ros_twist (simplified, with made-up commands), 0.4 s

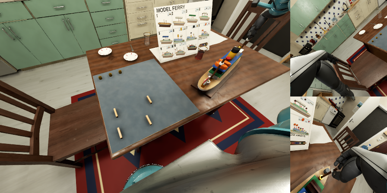R 479 -779 190, 1 -5 -100, 44 -90 5, 16, tips 15 32 124, 24 63 125, 6 63 126. L 417 380 400, 0 0 -100, -100 0 0, 96, tips 15 12 123, 21 -106 124, 4 -106 125. Base. Head -26 54. Camera 202 -32 440, 52 -25 -81, -43 -90 0

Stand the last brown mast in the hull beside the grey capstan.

right_twist: {linear: {x: -0.063, y: 0.143, z: 0.136}, angular: {x: 0.07, y: 0.02, z: 0.00}}
right_gripper: {position: 0.055}
right_thumb: {thumb_x: 0.000, thumb_y: -0.055, thumb_z: 0.000}
right_index: {index_x: 0.000, index_y: 0.052, index_z: 0.000}
right_middle: {middle_x: 0.000, middle_y: 0.052, middle_z: 0.000}
left_twist: {linear: {x: 0.000, y: 0.000, z: 0.000}, angular: {x: 0.00, y: 0.00, z: 0.00}}
left_gripper: {position: 0.096}
left_thumb: {thumb_x: 0.000, thumb_y: 0.000, thumb_z: 0.000}
left_index: {index_x: 0.000, index_y: 0.000, index_z: 0.000}
left_middle: {middle_x: 0.000, middle_y: 0.000, middle_z: 0.000}
cmd_vel: {linear: {x: 0.000, y: 0.000}, angular: {z: 0.000}}
head: {pan: 0.00, tilt: 0.00}
